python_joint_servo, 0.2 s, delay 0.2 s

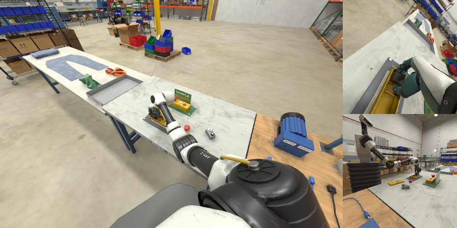R joints 39 6 69 22 -74 -28, 629 -233 44, 0 0 -100, 90 44 0, 38, tips 14 19 124, 23 72 126, 6 72 125, -10 41 58, -22 40 53. Torso joints 423. Base. Head -30 45. Camera 65 -44 648, 61 -35 -71, -50 -87 0
arm.servo_j([0.676, 0.106, 1.198, 0.390, -1.296, -0.490])
arm.gripper.move(0.038)
arm.move_thumb(0.014, 0.019, 0.124)
arm.move_index(0.023, 0.072, 0.126)
arm.move_middle(0.006, 0.072, 0.125)
arm.move_ring(-0.010, 0.041, 0.058)
arm.move_little(-0.022, 0.040, 0.053)
torso.move(0.423)
base.move(0.000, 0.000, 0.000)
head.move(-0.524, 0.786)

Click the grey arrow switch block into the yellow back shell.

arm.servo_j([0.625, 0.110, 1.393, 0.370, -1.339, -0.443])
arm.gripper.move(0.039)
arm.move_thumb(0.015, 0.020, 0.124)
arm.move_index(0.023, 0.074, 0.125)
arm.move_middle(0.006, 0.074, 0.125)
arm.move_ring(-0.010, 0.041, 0.063)
arm.move_little(-0.022, 0.040, 0.057)
head.move(-0.521, 0.786)
